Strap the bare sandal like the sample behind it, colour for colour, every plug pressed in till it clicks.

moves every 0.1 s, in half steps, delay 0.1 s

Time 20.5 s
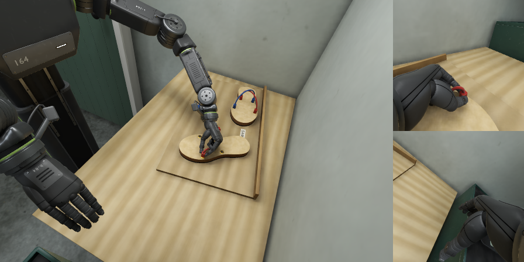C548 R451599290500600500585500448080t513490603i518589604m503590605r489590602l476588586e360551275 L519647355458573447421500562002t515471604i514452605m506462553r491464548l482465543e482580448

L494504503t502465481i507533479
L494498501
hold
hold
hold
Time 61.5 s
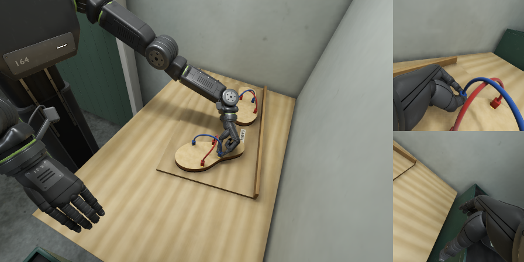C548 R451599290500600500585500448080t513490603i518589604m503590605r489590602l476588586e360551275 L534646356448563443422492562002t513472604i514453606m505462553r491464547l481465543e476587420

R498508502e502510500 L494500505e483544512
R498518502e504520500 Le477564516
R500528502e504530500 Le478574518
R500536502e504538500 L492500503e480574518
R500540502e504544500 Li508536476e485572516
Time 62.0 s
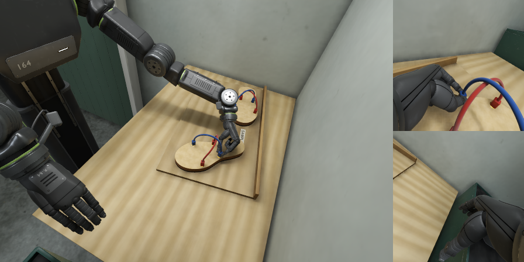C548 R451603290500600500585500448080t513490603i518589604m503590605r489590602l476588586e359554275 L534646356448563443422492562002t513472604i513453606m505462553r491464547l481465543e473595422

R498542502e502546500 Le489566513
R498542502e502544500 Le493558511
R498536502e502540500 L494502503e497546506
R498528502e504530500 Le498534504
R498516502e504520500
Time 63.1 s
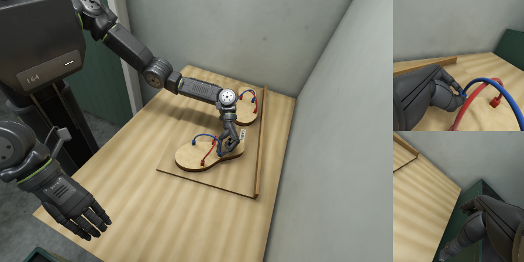C548 R451613290500600500585500448080t513490603i518589604m503590605r489590602l476588586e359565275 L534646357448563442422492562001t512471604i514453606m505462553r491464547l481465543e471611426

R500500502 L499522506
L496526504
L496528502
L496524502t505467482
hold
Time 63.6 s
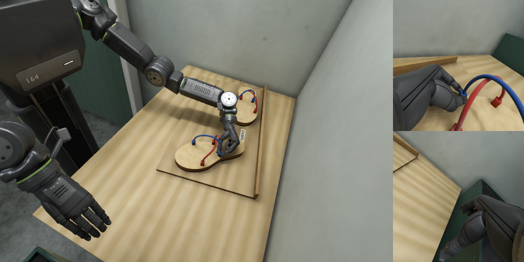C548 R451613290500600500585500448080t513490603i518589604m503590605r489590602l476588586e360565275 L534648357445557439422492562002t514472604i514453606m505462553r491464547l481465542e473608424

L494512503
L494502503
L492500503
hold
hold
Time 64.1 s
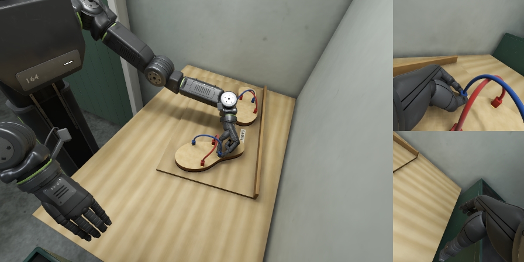C548 R451613289500600500585500448080t513490603i518589604m503590605r489590602l476588586e360565275 L534648357445558439422492562002t514472604i514453606m505462553r491464547l481465542e472609424

hold
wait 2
Lt502482493i503521491
L494502505t501500500i500501500
L494500503t500501500i500499500
L496498504t500502500i500499499
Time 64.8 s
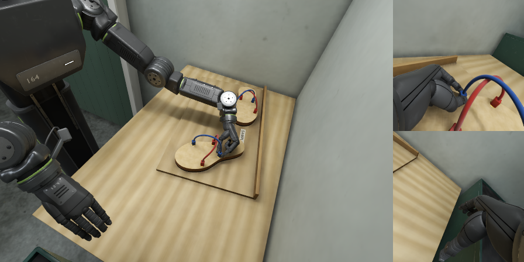C548 R451613290500600500585500448080t513490603i518589604m503590605r489590602l476588586e360565275 L534648357445557439422492562003t514472604i514451606m505462553r491464547l481465542e472610425

L507490513t500502500i500499499
L517478528t500503500
L527454546504498500500t500508500i499492499m500501503r500500501l501501503
L526434556512494499500t499512500i498486499r500502505
L501418548522488496500t499516501i499483500m500501506r500501504l501501505e490528561
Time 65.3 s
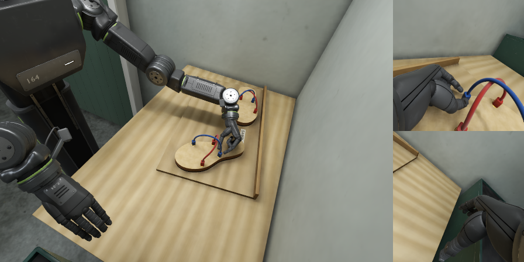C548 R451613290500600500585500448080t513490603i518589604m503590605r489590602l476588586e360565275 L537645361445558440422491562009t514477604i514447606m506462554r491464547l481466543e473608426

L467412531531484491500i499487500m500501506l500501503e480540582
L437410512535482485500t500506500m500500505r500500502e481532596
L418410502534484481500i500498500l500500501e492510597
L420422500526488481500r500500502l500500501e502490586
L434438502519494484500m500500501l501500501e511476567
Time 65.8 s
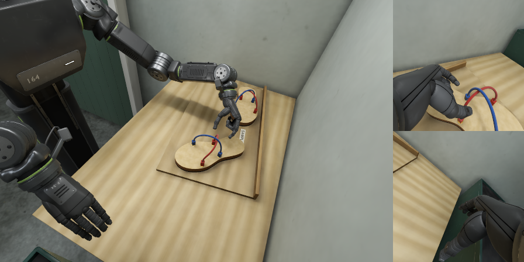C548 R451613290500600500585500448080t513490603i518589604m503590605r489590602l476588586e360565275 L532628367458574448415486550032t513491604i512429605m505463562r491466553l482467548e471614443

L456458504511498491500r500500502l501500501e512476545
Ll500500501e508482523
L490490503l500500501
Lr500501501l500500501
hold
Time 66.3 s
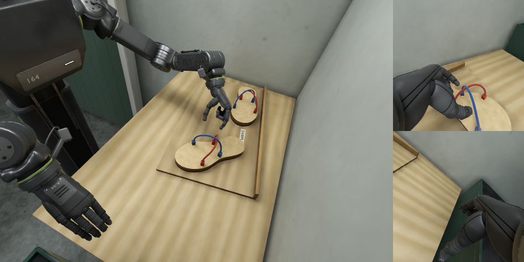C548 R451613290500600500585500448080t513490603i518589604m503590605r489590602l476588586e360565275 L524620368465581453412488546032t513491604i513430605m505463562r492466555l482467549e473610453

hold
hold
hold
L500500500
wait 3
L478484520e501488534
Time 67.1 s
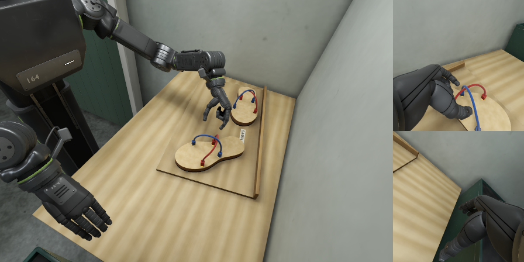C548 R451613290500600500585500448080t513490603i518589604m503590605r489590602l476588586e360565275 L524620368464581453412488547032t513491604i513430605m505463562r492466556l482467550e473610452

L456470539e501472570
L433456559e499450609
L418450568e491442617
L415448571e485446610
L418452564
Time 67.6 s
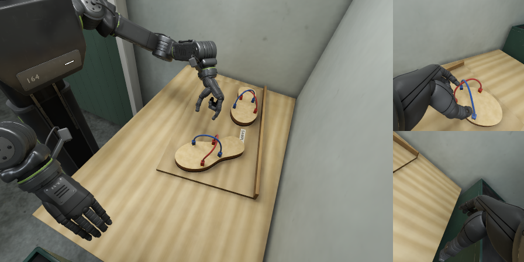C548 R451613290500600500585500448080t513490603i518589604m503590605r489590602l476588586e360565275 L516614376466581453412489546032t513491604i513430605m505463562r492466556l482467550e473604467

L435460553
L452470539
L470482523
hold
L492496505
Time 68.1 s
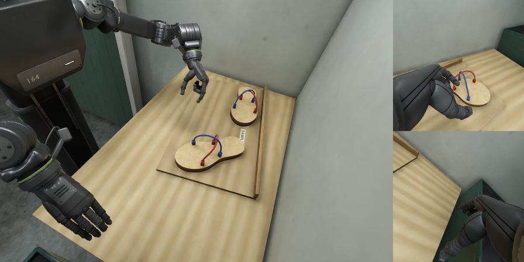C548 R451613290500600500585500448080t513490603i518589604m503590605r489590602l476588586e360565275 L503606386465581453412489546032t513491604i513430605m505463562r492466556l482467550e469597482

hold
hold
hold
hold
hold
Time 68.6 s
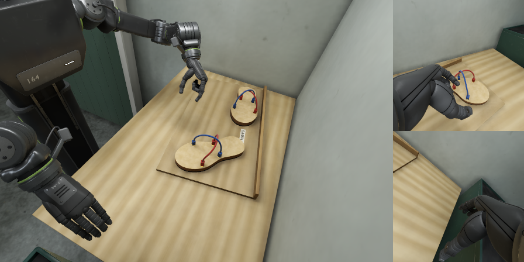C548 R451613290500600500585500448080t513490603i518589604m503590605r489590602l476588586e360565275 L503606386465581453412488547032t513491604i513430605m505463562r492466556l482467550e469596482

hold
hold
hold
hold
hold
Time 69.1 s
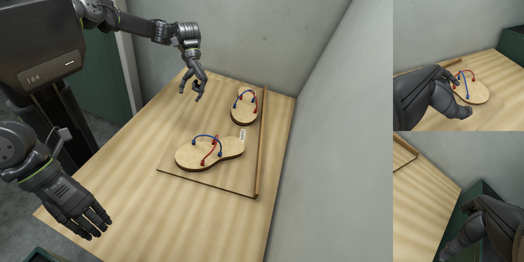C548 R451613290500600500585500448080t513490603i518589604m503590605r489590602l476588586e360565275 L503606386465581453412488547032t513491604i513430605m505463562r492466556l482467550e469596482

done
